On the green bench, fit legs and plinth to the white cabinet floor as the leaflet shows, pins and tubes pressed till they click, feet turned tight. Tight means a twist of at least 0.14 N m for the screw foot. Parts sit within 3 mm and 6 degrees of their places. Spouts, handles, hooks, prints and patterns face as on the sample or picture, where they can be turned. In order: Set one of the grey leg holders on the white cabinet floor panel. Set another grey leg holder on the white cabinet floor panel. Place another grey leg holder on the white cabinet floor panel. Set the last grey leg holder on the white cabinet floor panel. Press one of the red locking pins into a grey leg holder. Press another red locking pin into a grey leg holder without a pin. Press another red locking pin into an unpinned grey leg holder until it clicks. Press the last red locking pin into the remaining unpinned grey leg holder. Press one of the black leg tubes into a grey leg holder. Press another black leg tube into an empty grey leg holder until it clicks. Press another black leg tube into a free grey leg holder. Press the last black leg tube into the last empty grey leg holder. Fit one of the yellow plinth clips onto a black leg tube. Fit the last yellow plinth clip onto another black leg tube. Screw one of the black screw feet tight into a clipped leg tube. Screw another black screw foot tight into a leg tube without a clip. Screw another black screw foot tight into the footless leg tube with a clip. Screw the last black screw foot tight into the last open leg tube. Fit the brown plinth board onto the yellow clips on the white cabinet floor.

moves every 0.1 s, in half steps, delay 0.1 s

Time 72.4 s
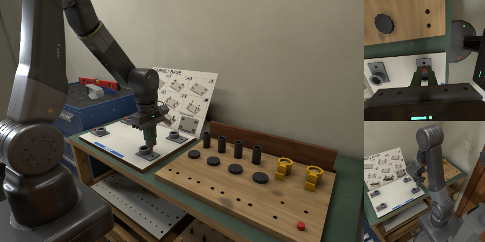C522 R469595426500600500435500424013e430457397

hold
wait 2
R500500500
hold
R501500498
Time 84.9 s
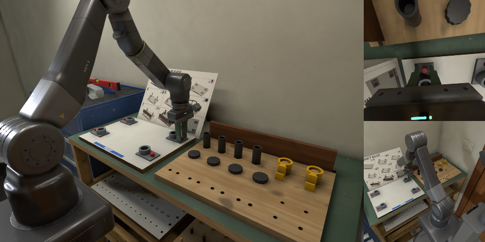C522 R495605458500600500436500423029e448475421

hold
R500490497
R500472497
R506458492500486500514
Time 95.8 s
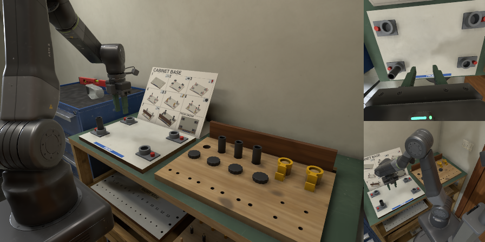C522 R437578468499600500577500436043e413458403

R613510456501498498500
R613510456
R614510454
R613510456
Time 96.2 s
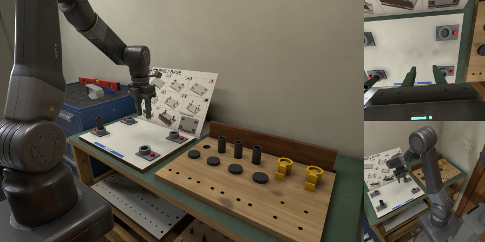C522 R462580458499600500578501437043e423458403

R613510456
R613510456500498497500
R613510456
R615510457
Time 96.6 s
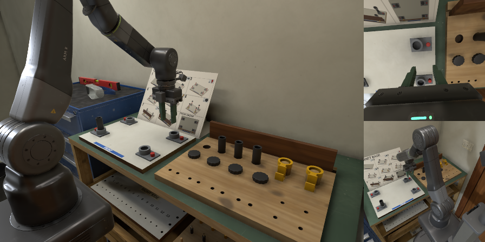C522 R483582450499600501578501437043e435461403

R613510456
R613508456498498499500
R610508456
R605508457
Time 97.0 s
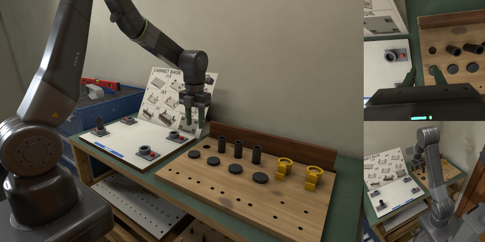C522 R509584440500600500578501438043e450467403

R587506464
R563504474
R535502486
R512500494
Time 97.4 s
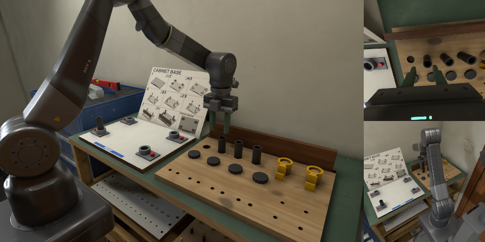C522 R531586432499600500579500438043e462473403

hold
hold
hold
hold
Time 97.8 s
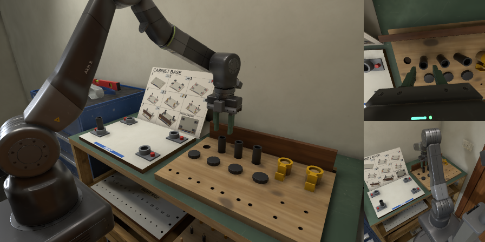C522 R533586431500600500579500438043e463473402

R496498502
R493498503
hold
hold
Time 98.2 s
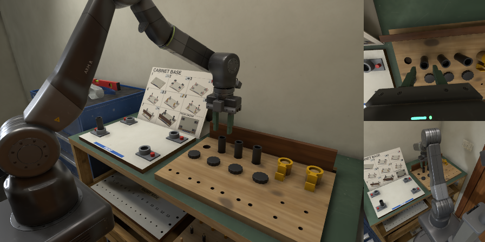C522 R533586431500600500579500438043e463473403

hold
R498516499
R498532499
R498540499
R498540499
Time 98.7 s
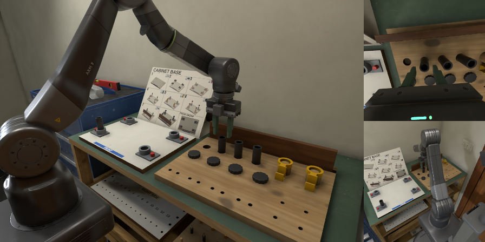C522 R533590431500600500579500438043e464475404

R497538498
R498532499500500500460
R497518500500500500460
R497504500501500498460
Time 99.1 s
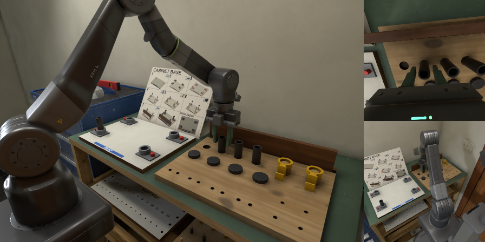C522 R533599431500600500579500438043e468478406

hold
R498498499500500500463
hold
R498496499
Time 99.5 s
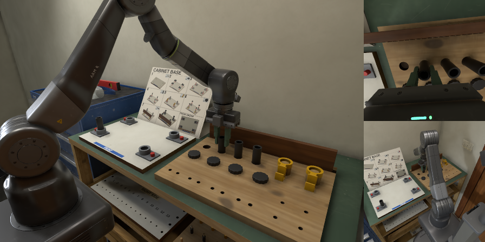C522 R533599431500600500579500438027e468478406

R498480499
R493460503
R472444519
R448440539
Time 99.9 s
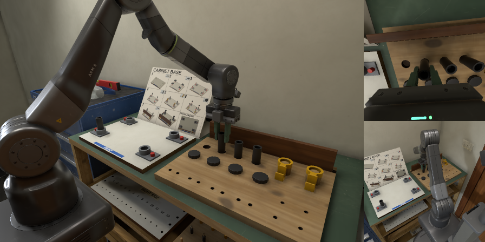C522 R532593432500600500579500438027e466476405

R428456556
R412480568
R405494574
R405496574502502501500
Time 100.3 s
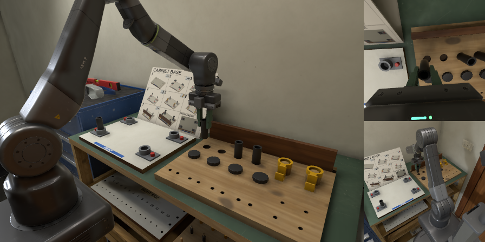C522 R515586445500600500579499438027e454470407

R406498573
R404498572
R403498573
R406498573500502500500
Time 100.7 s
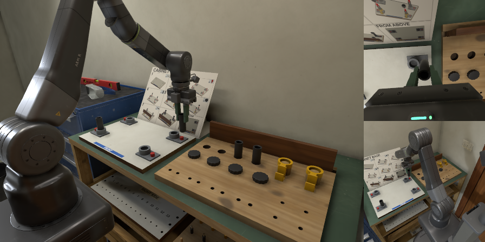C522 R494586462500600500578500438027e443468413

R406498573
R406498573
R406498573
R407498571
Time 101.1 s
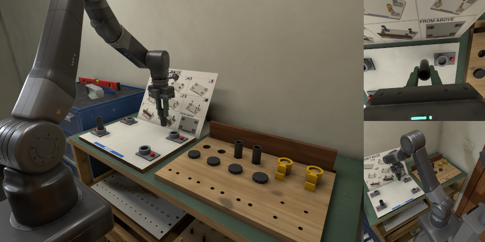C522 R473586478501600500578499437027e432468419

R407498571502502501500
R408498574
R406498573
R407498571
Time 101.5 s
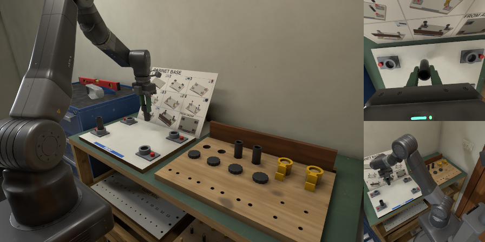C522 R453586495501600500577499436027e423471426

R411498569
R417498564
R436498548
R459498530502502501500
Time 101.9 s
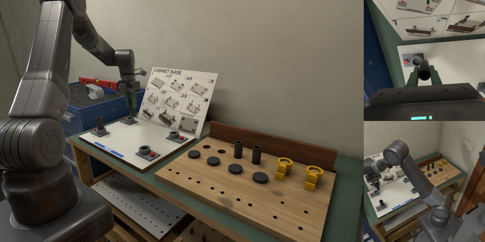C522 R436586508501600500577499436027e413476434

R482498512
hold
hold
hold
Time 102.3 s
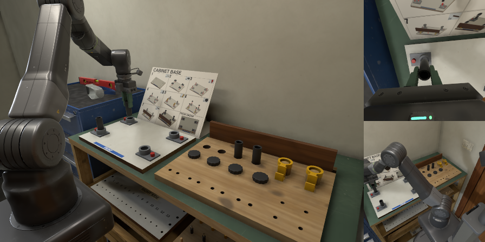C522 R430586513500600500576500435027e411478436

hold
hold
R503496495
hold
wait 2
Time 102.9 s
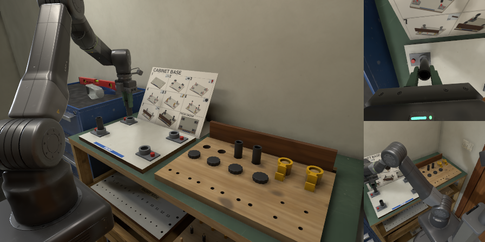C522 R430585513500600500576500435027e411477436

R500508497
R498518499
R498520499
R500518497
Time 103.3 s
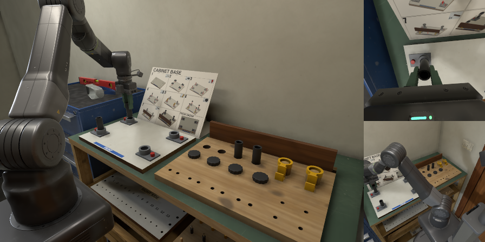C522 R430588513500600500576500435027e411478437

R500522497
R500528497
R500526497
R500522497
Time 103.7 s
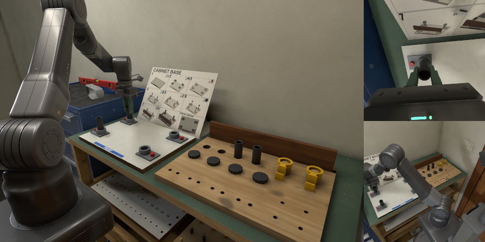C522 R430593513500600500576500435027e411480439

R500522497
R500530497
R500532497
hold
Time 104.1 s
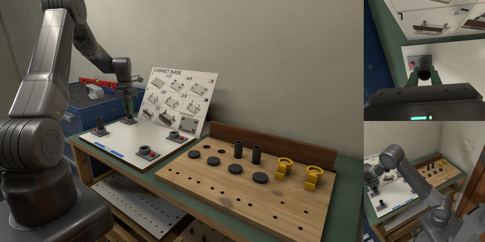C522 R430595513501600501576500436027e411481440

hold
R500512497
R500498497
R500494497
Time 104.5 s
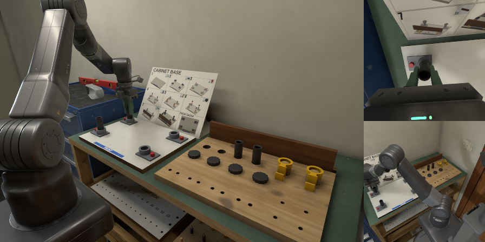C522 R430595513501600501576500436027e411481440

hold
hold
R500494497499500502516
hold
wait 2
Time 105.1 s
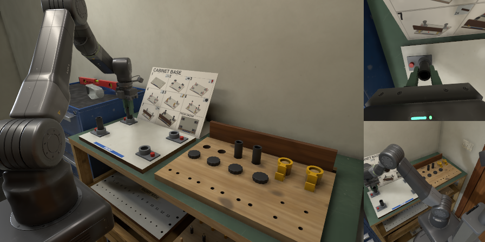C522 R430595513500600500576500436035e411481440

R501498496
hold
R500488497
R500468497
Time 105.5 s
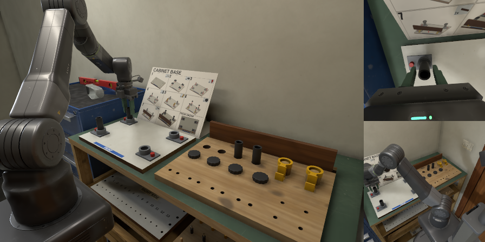C522 R430594513500600500576500436043e411481440

R507446490
R521428481
R544434463
R573460439
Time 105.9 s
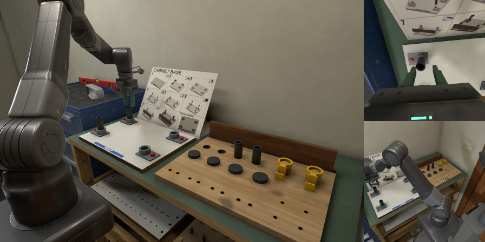C522 R433582510500600500576500436043e412476434

R594486424500498500500
R600498419
R600502419
R598502418
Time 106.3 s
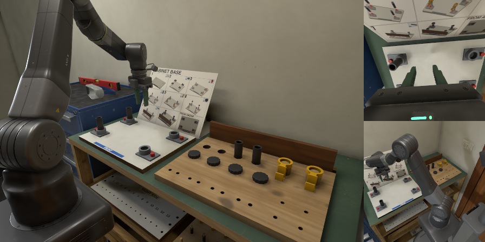C522 R451579496499600500577501436043e420469425

R597504419
R597502419498498499500
R599502421
R599504421
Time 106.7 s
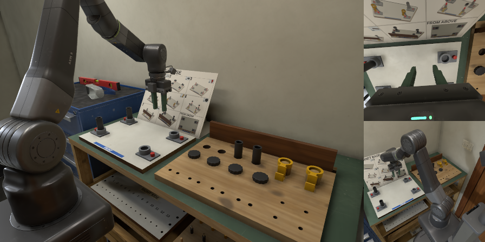C522 R475580477499600500578501437043e430466417

R597504419
R597504419
R597502419
R599502421500498497500
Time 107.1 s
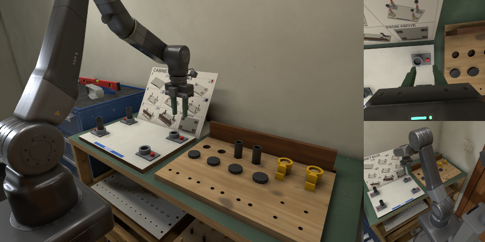C522 R497581459499600500578501437043e440466411

R599504421
R597504419
R596504421500500500500
R598502422
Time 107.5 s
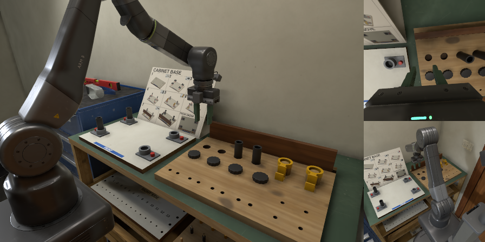C522 R519582442500600500578500438043e452468406

R596504424
R592508423498498499500
R575512436
R550516457
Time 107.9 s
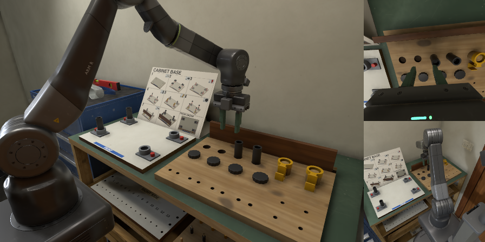C522 R540584425499600500579501438043e465474400

R526514477
hold
R498500499
hold
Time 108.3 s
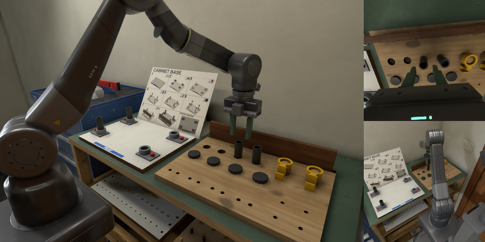C522 R546586421500600500579500439043e471477399

hold
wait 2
R493498503
hold
hold
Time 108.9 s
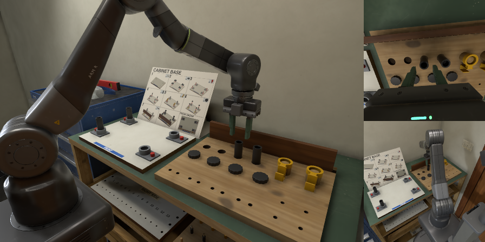C522 R545586421500600500579500438043e471477399

hold
R497516500
R497532500
R500540500
R498538499
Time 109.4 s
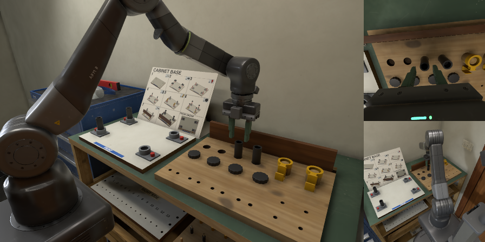C522 R545590421500600500579500438043e472478400

R498538499
R497532500501500498460
R497518500501500498460
R496504499500500500460
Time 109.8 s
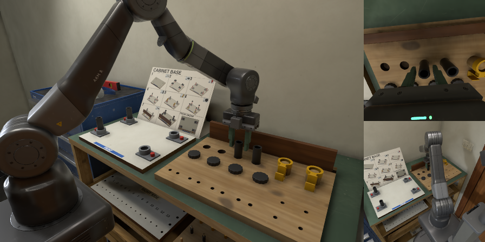C522 R545598421500600500579500438043e475482401

hold
R498498499500500500465
hold
R498494499
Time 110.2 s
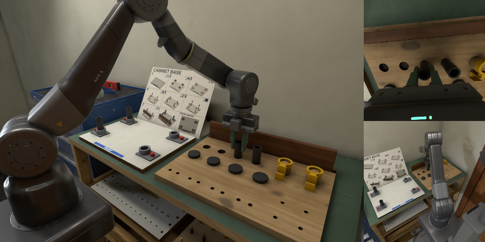C522 R545599421500600500579500438027e476482401

R497476500
R492458501
R454452506
R416456511
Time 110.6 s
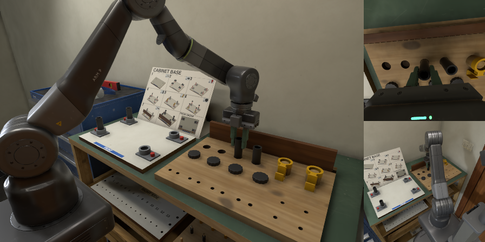C522 R545595421500600500579500438027e473480400

R388468516500502500500
R375484516
R372492517
R375494516500502500500
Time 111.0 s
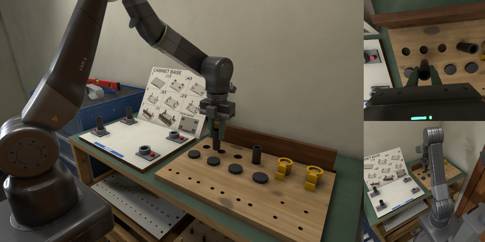C522 R526588424500600500578500438027e457468399

R375494516
R372492517
R372492517500502503500
R375494516
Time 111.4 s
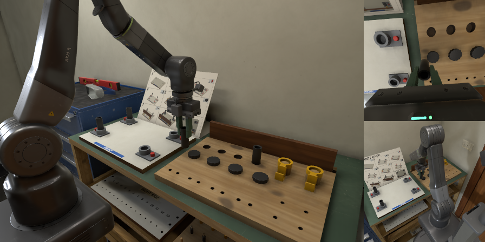C522 R499587428501600500578499437027e440460397

R378494516
R386494515
R411496510500502500500
R443496508
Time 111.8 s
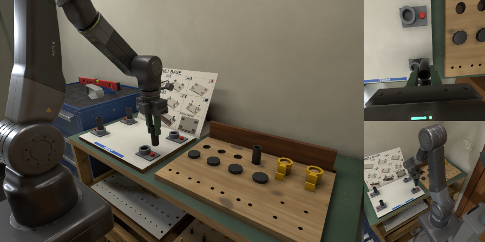C522 R469586432500600500577500436027e425455392

R472498505
hold
hold
hold
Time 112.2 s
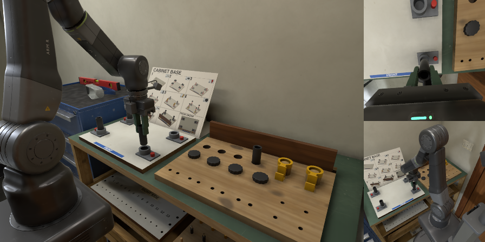C522 R461585433501600500576500436027e421454391

hold
hold
hold
R501500498
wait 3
